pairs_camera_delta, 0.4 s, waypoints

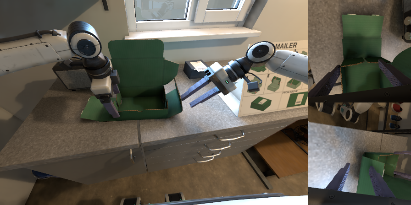R 147 -7 463, -67 53 52, -74 -43 -52, 59. L -164 0 463, -2 55 83, -17 -82 54, 114. Base. Head -5 47. Camera 408, 0 -68 -73

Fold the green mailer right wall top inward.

R: position x=-61 y=+0 z=-3 rotation rx=-0.7 ry=-3.9 rz=+3.8 grip=+1 | L: position x=+0 y=+6 z=+5 rotation rx=-1.8 ry=+0.3 rz=-0.2 grip=-1 | base forward=+0 left=+0 turn_left=+0.0
